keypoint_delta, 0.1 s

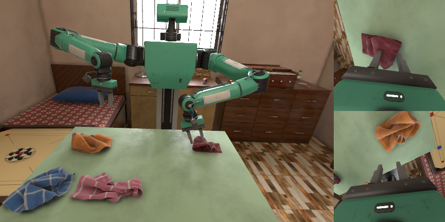R -281 336 822, 0 100 0, -94 0 33, 41. L 173 497 781, 32 95 -4, -94 32 10, 46. Base. Camera 1320, 2 40 92, 100 -4 0

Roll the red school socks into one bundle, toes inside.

R500500500500500500500500500 L501515500499499500499500500 B500500500
